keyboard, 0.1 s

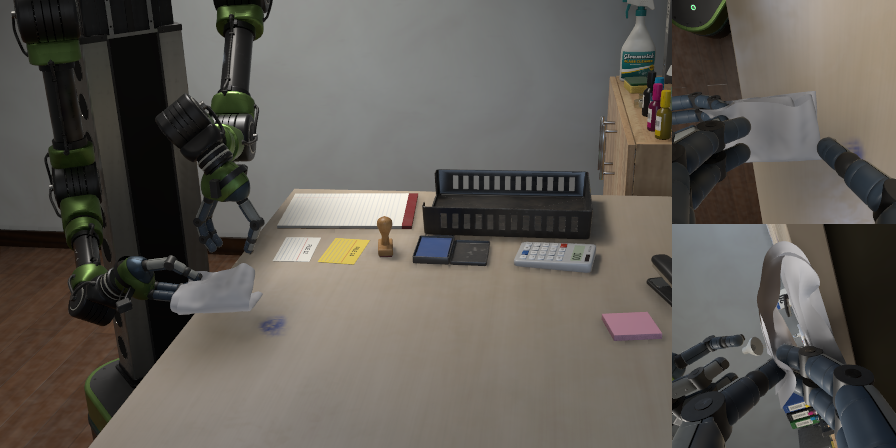R -302 680 1504, 98 0 -21, 5 97 24, 0, tips 0 -7 146, 12 3 147, -12 4 147. L -223 604 1487, -1 100 0, 92 1 -38, 52, tips 0 35 145, 12 -34 146, -12 -34 147. Camera 714, -2 36 93, 100 6 0

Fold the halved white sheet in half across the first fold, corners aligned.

R> f1 k1 L> x1
